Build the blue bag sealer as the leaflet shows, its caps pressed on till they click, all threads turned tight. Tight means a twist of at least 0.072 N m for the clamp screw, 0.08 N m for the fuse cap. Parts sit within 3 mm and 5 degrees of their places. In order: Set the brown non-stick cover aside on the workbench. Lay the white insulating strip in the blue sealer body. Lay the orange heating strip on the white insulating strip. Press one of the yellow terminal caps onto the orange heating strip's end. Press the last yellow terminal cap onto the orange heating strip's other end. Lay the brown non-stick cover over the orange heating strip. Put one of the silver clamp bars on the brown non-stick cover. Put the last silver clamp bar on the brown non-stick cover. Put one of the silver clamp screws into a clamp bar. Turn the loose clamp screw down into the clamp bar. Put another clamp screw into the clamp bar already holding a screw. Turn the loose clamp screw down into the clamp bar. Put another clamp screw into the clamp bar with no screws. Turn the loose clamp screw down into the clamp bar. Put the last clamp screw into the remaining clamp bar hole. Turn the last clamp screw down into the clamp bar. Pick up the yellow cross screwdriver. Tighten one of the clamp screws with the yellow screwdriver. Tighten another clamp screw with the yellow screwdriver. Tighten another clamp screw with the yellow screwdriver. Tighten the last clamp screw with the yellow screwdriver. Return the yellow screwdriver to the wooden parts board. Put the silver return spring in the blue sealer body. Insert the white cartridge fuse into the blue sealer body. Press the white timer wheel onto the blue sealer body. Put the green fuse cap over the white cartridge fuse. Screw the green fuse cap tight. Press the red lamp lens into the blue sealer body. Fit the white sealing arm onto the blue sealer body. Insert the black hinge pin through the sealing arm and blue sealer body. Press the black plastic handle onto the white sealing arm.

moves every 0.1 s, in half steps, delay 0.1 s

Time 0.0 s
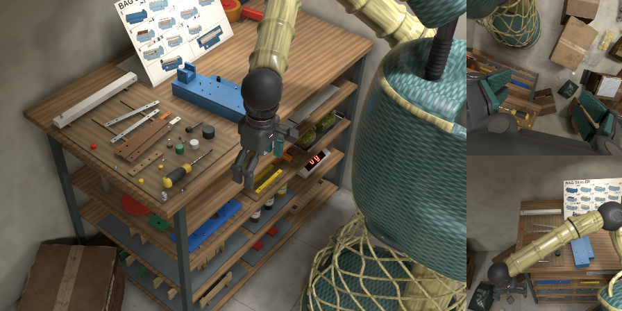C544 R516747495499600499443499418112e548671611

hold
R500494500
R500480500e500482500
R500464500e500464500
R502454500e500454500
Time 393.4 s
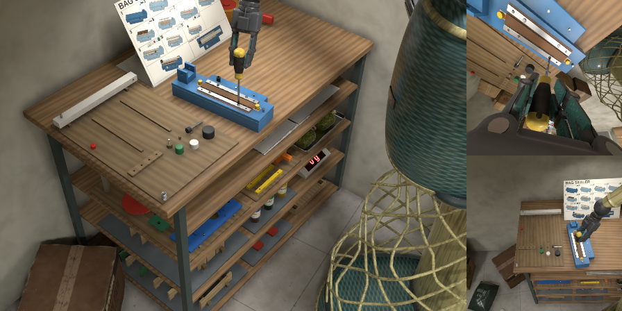C544 R506761623486590459596502472031e579612678

R502504499500506498500
R504504499500516498500
R505504497502532499500
R508504494503546497500
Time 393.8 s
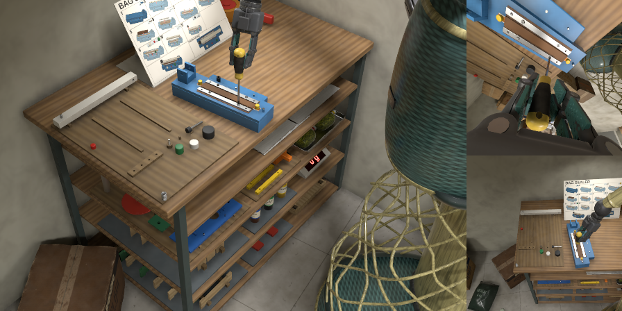C544 R507761623483590460594502466031e580611678

R508504492501560496500
R508504492501568496500
R508504492499564498500
R506504493499554498500
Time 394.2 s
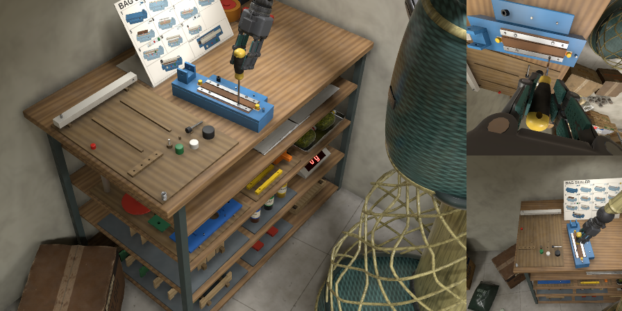C544 R508761621469590470573503431031e578604667

R503504495499540496500
R503504497499526496500
R502504499499514498500
hold
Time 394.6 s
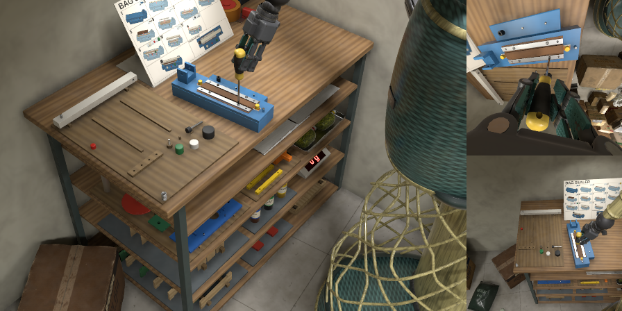C544 R509761620461590480550502413031e575600660

hold
R500504498
hold
hold
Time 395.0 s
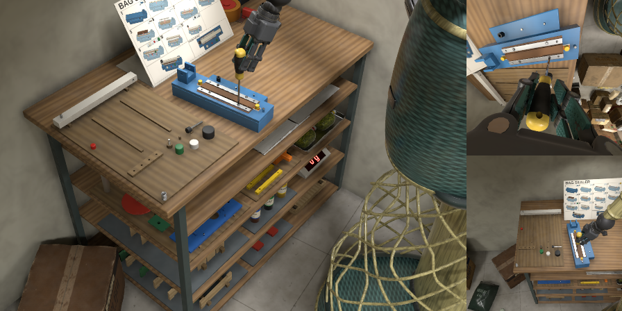C544 R509761620461590480548502413031e575600660

R500502500500492498500
R500500502499484498500
R500490502499488498500
R500480500500492498500
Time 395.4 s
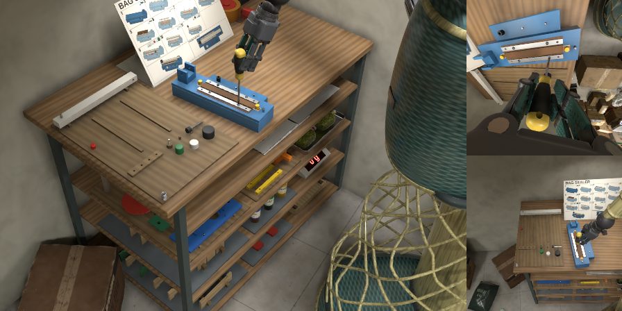C544 R509761620463590478553501415031e575600661

R495480505502488500500
R488486514502476500500
R480494530500458500500
R471500542498442500500e520542569
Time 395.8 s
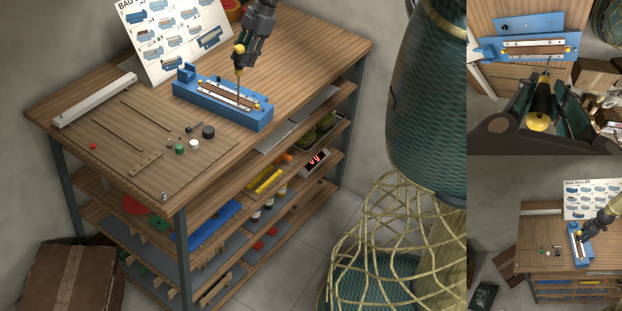C544 R508757622466591475562502422031e579599662

R463500548498428500500e513556578
R459500549500422502500e505566578
R459500549500418502500e492572570
R457500549500418500500e479574559
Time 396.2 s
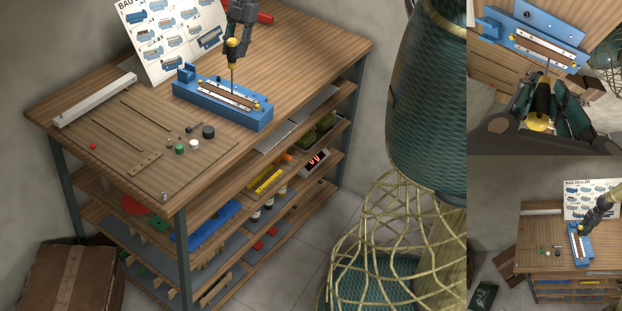C544 R501757632483590461592501462031e582610678

R457500547500418500500e466572543
R458500543500420502500
R463500534500428502500
R468500527502440500500
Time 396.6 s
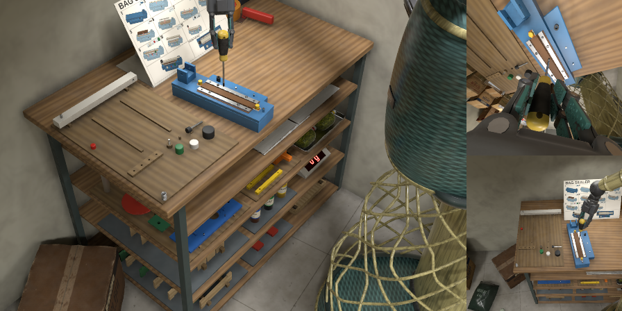C544 R491757642509590458598501522031e575626688

R479502517502458500500
R487502509500474500500
hold
hold
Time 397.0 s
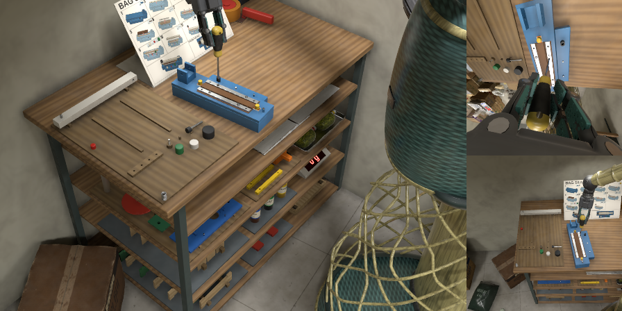C544 R486758647523590464584500554031e567632687

hold
hold
hold
hold
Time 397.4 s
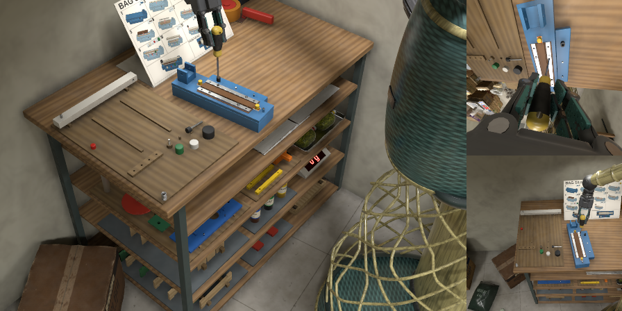C544 R486758647523590464584501554031e567632687

R500500500
R500504498501500502500
R499506498
R499506498
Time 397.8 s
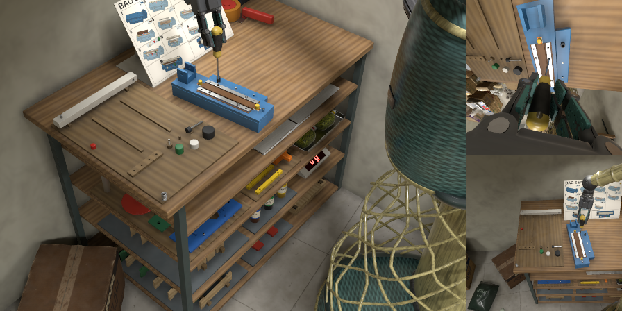C544 R486759647522591464584501554031e567632687

R500508500
R500510500
R500510498
R500510498
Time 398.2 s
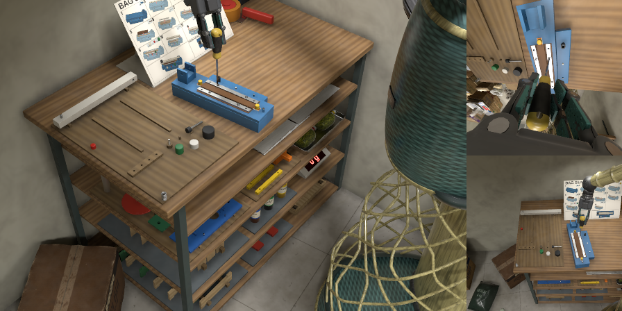C544 R485760647522591464584501554031e566633687

R502512499
hold
hold
R502512499500508500500
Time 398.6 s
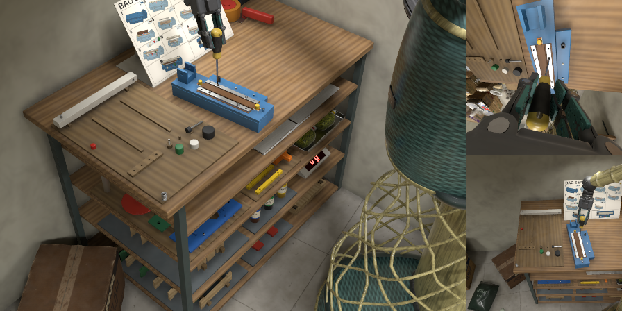C544 R486760647522591464584501554031e566633687

R504512499502520500500
R508512500502540500500
R512512503500560500500
R516512504500574500500
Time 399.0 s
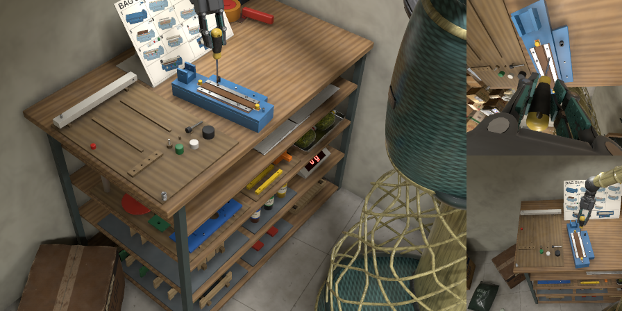C544 R487760647511591460596502529031e572631689

R516512502500582498500
R515512498501586496500
R514510495501588496500
R514510493501588496500
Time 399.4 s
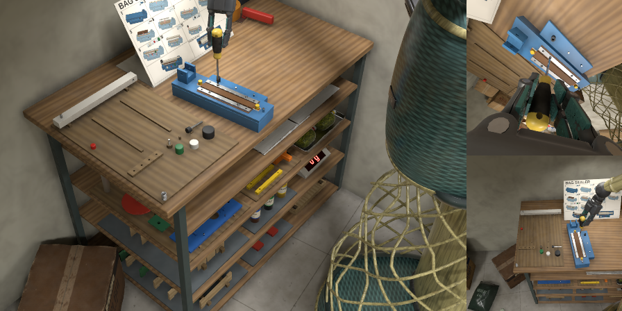C544 R489760647487590459597503476031e579624688

R514510493501588496500
R513510491499586496500
R511510488500586494500
R510510486500588494500
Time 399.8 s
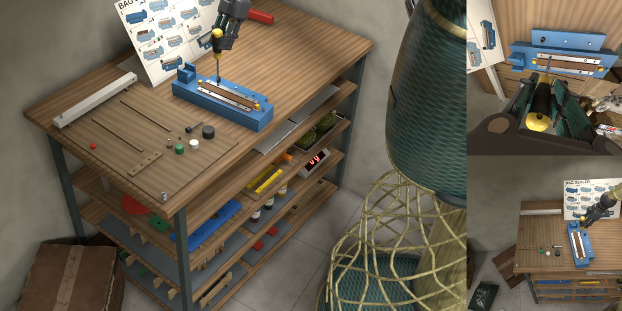C544 R492760645462590477557503418030e578607672

R508510485498586493500
R506510485498578493500
R503510486497568495500e438474404
R502510490497550495500e455488433
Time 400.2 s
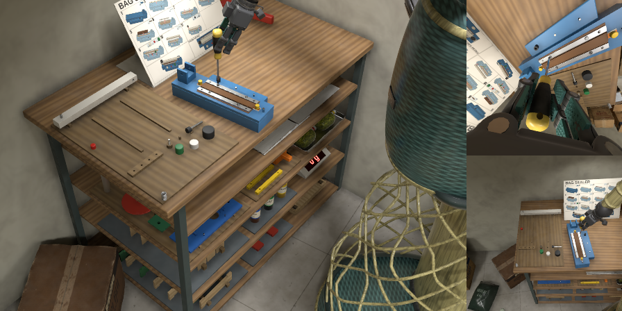C544 R493760643456590499508503400030e569600655

R501510494495532495500e471496460
R503510497e484502482
R504510499495504497500e491504496
Re494506500
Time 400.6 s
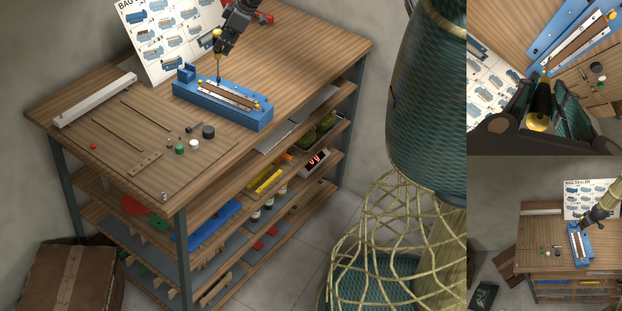C544 R493760642456590507489502401030e564597645

hold
R501510496
hold
R501510496497502497500
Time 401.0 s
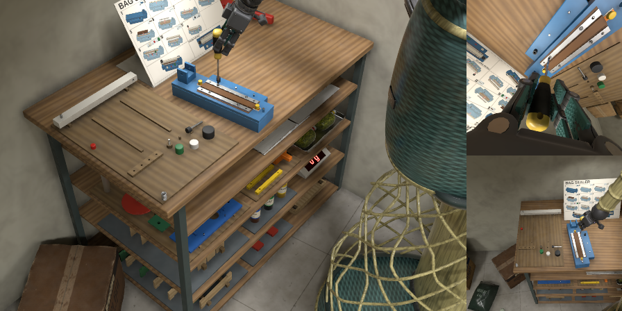C544 R493760642457590507488502401030e563597644

R503510497497508497500
R501510496497516497500
R500510492497530497500
R499510489497544497500e457498427
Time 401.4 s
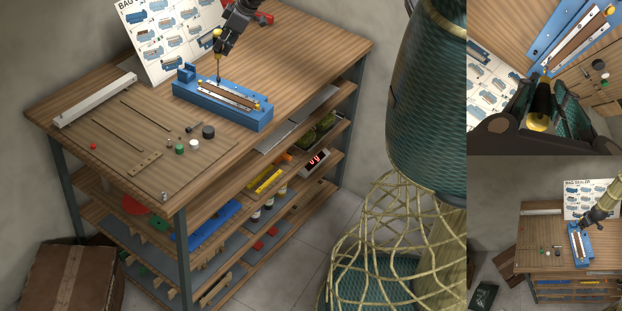C544 R493760641457590511480502402030e562596641

R497510487497556497500e448498398
R497510489495562497500
R497510489495560497500
R496512491494554499500e448518355
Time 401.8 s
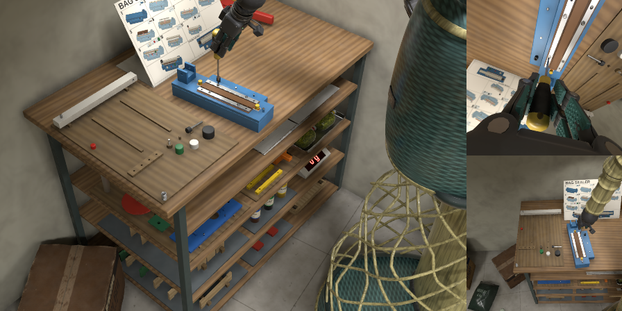C544 R492761639467590528438502422030e550595609

R496512493496542499500e458524372
R497512495496528499500e469524403
R499510498496516499500e480518441
Re489510487
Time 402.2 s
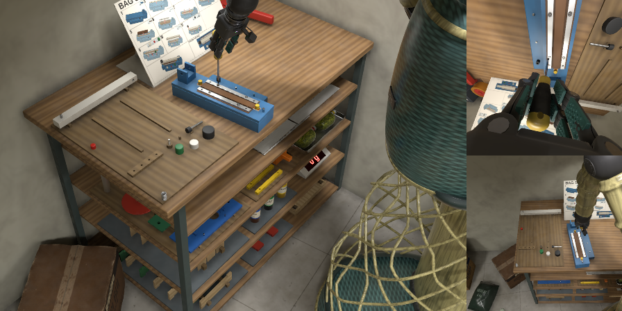C544 R491761638474590534422501437030e545598588

hold
hold
hold
R500508500497490497500e506492557
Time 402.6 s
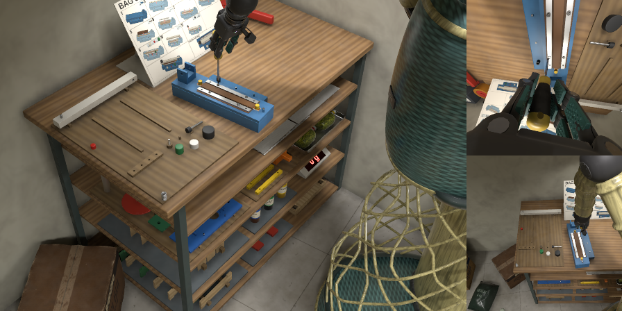C544 R491761638474590535421501438030e544599585

R502506500497482497500e518484591
R503494503494486499500
R503484503494490500500
R502482500498482500500
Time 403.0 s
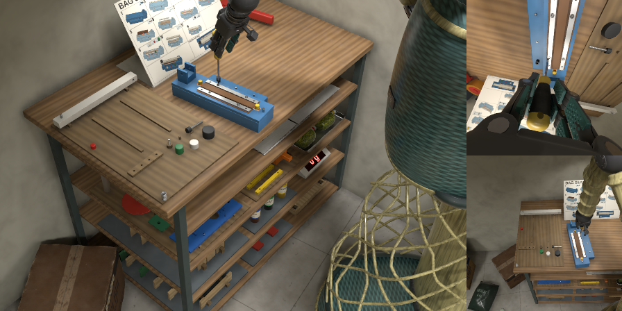C544 R492760639472591531428501431030e547597595

R504490499502470500500e531484590
R505498505502454500500e541488632
R505500512500444502500
R505500514498434501500
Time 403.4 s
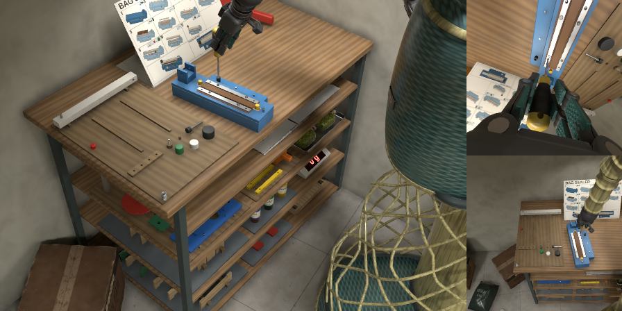C544 R492758639465591523448502414030e553593612

R506498510498424500500
R504498509500416500500
R501500513500414502500
R498500516500414502500
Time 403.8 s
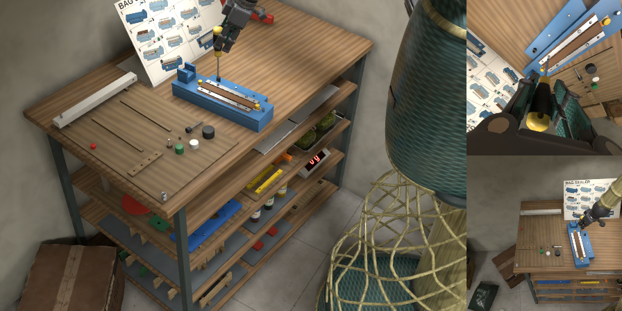C544 R493758642458591499503501400030e567595645

R498500518500412500500
R495498513500412500500
R491498510500412502500
R489500510501412502500e518558575
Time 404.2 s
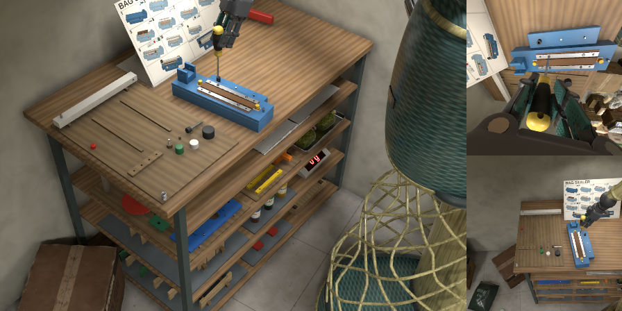C544 R492757646467591474564501423030e578605669

R487500509500414500500
R486500505500414500500
R485498500500412500500
R486498498500412500500e466556528
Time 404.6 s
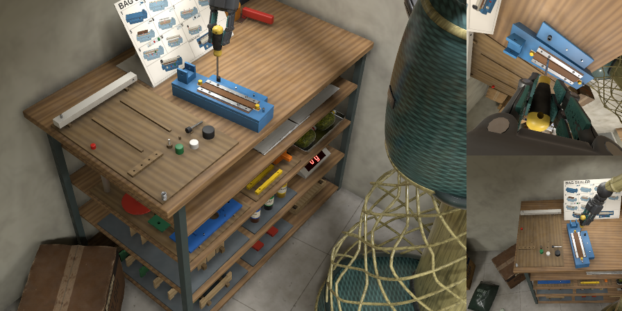C544 R490758648490591460597501478030e580618684

R486498498500414502500e454548511
R485500494500414502500e448542501
R486500490500412500500
R488500491500416500500
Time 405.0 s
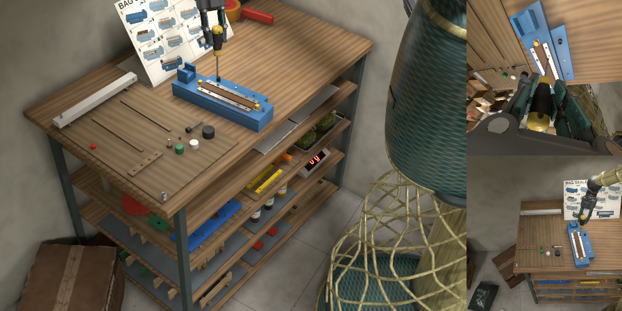C544 R487758647517591462591501542030e571628687

R490500489500426500500e454526486
R494500490500440500500e465522491
R498500493500460500500
R499500496500478502500
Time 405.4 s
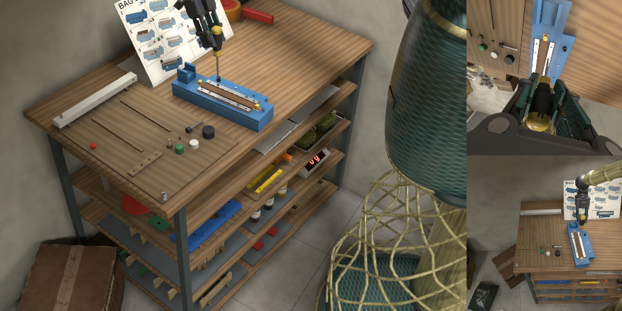C544 R484758646534591476557500582030e560634684

hold
hold
hold
R500502498502500499500
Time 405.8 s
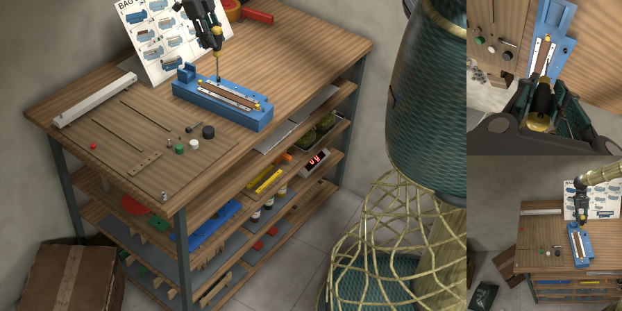C544 R484758646535591477554501584030e559635684

R501504496
R499506496504500501500
R500506498
R502508499
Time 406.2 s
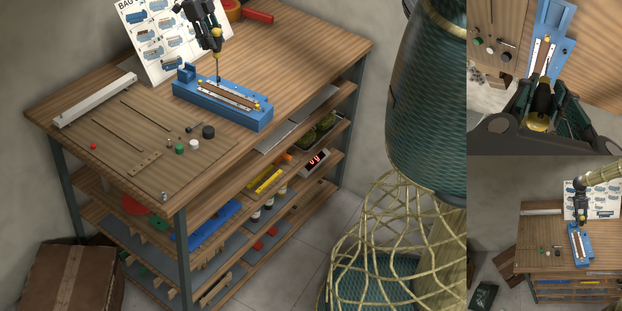C544 R484759645535591479553499585030e558634682

R500510498
R498510500
R498508500
hold
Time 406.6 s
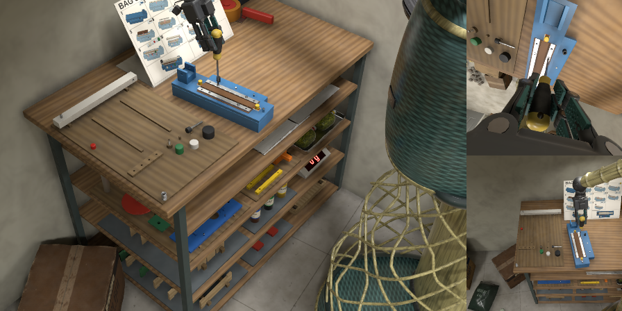C544 R484761645536591479553498585030e557635682

hold
R502508500500508502500
R503508503500520502500
R505508505501538502500
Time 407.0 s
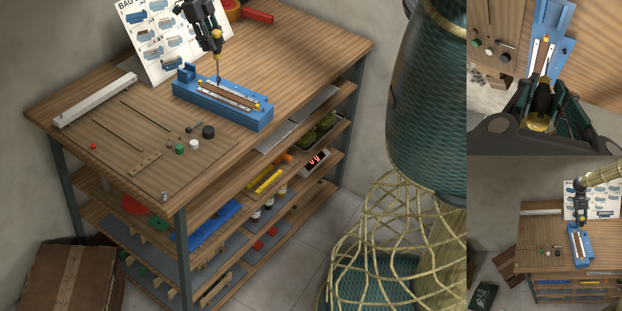C544 R484761645534591477559499581030e558635683

R507508506501556502500
R511508507502572500500
R513508507502582500500
R513508505502584500500
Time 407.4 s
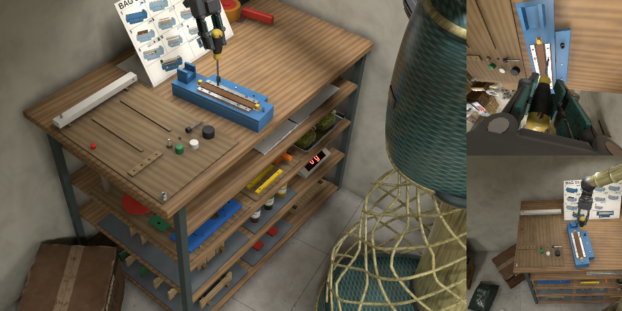C544 R486761647518591463590500543030e568632688

R514506503502584499500
R514506502502586499500
R515506500501586496500
R513506499501578496500
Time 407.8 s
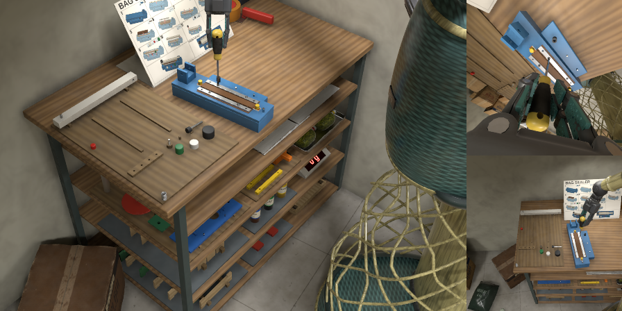C544 R489761647495591459600501491030e576627689

R511506497501566496500
R509506498501550494500
R504506499501532494500
R504506501500518494500
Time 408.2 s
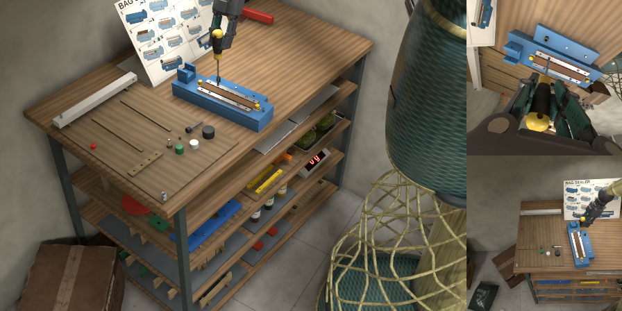C544 R491761647479591464587501452030e580618684

hold
R504506499501504496500
hold
hold
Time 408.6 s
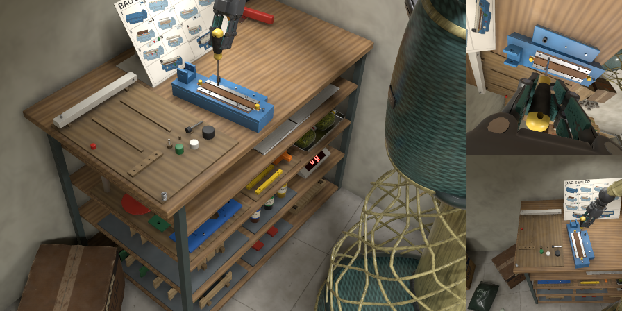C544 R491761647477591464585501448030e581617683

hold
R500504500501494496500
R498500500501486496500
R497488495503488495500
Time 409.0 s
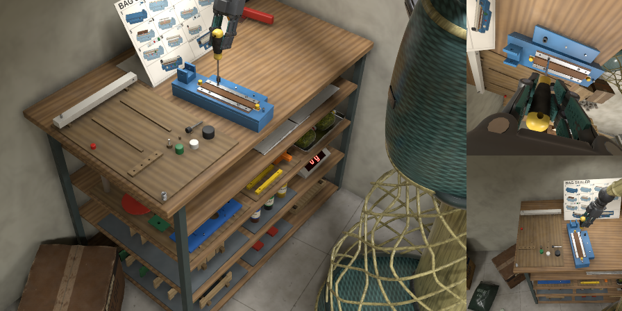C544 R491761647479591464587501451030e580617683

R498476485505496495500
R491474463514500493500
R484482442521502489500
R474494423529504485500e403438347
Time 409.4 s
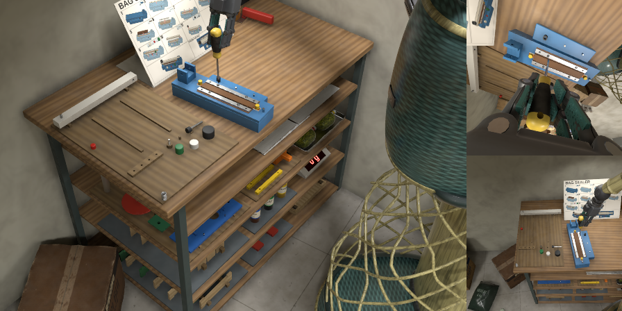C544 R489757643484594470589500454030e576611676

R473502413532506481500e402454341
R473502411532506481500e409470339
R475502413532506481500e416484343
R471504410532506479500e423500348
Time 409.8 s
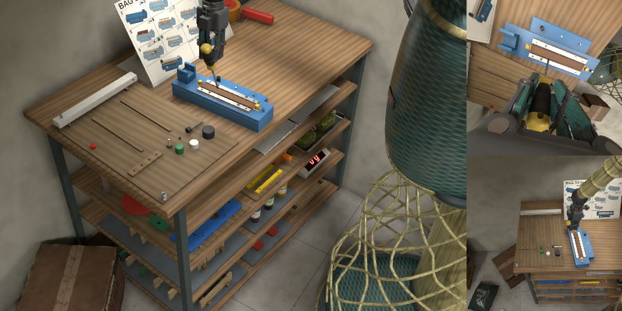C544 R484758624497600493586499450030e556601641

R467504403535506478500e429514358
R466504397537506476500e432530371
R466502397539506475500e434540363
R468504399537506474500
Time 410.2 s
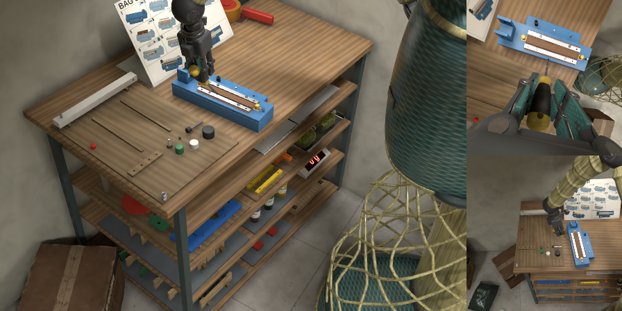C544 R476759600516596524584500445030e537606602

R466504397536506474500
R467504395536506474500e445572368
R466502397537506474500e448584380
R468502399536506474500e453596385
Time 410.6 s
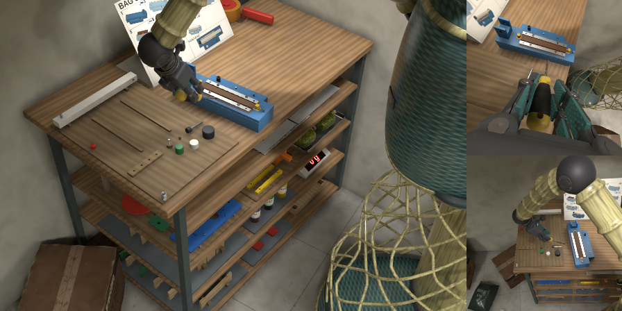C544 R470760577535581547581500441030e525621573

R468504397536506474500e449608417
R468504399534506473500e443616457
R468502414531506475500e450616462
R476502434524506479500e466600454
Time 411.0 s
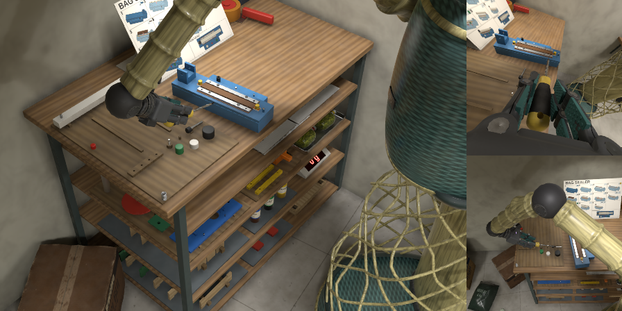C544 R463760556550559563578500437030e515644559

R485500455516504486500e483568461
R492498475510502492500e491540477
hold
R500500502
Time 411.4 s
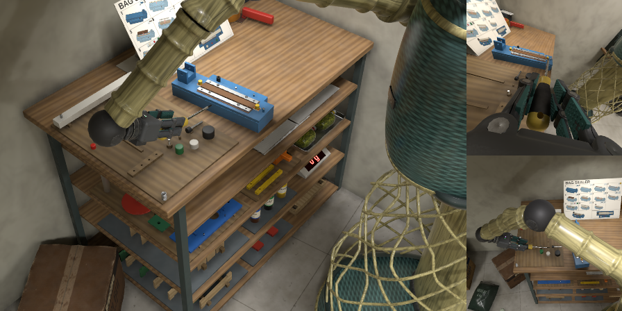C544 R461760548555550567577500436030e513654553

hold
hold
R500502498
R500510500e500510498
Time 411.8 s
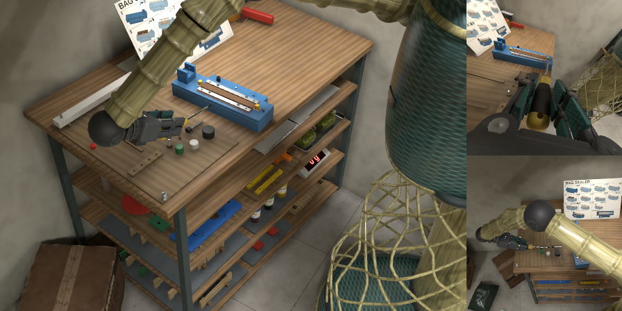C544 R461761549555550567577500436030e513655553

R500520502e500522500
R500532500e500536500
R500542500e500544500
R500552500e499552498
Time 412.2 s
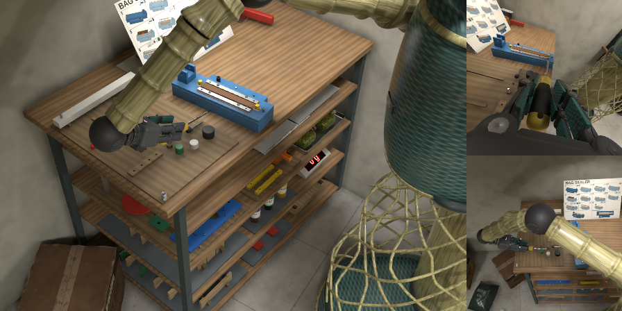C544 R461766549555550567577500436030e513659553

R500554500e498552500
R500552500e498550500
R502546500e498546500
R502542499e500542500
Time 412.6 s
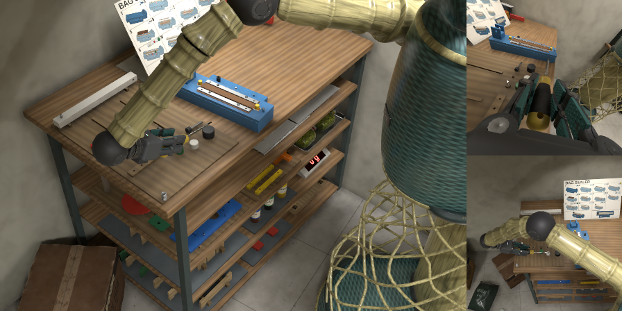C544 R461778549555550567577500436030e512670553

R500538498e500540500
R500538500e500540500
R500540500e500542500
R500540500e500542500
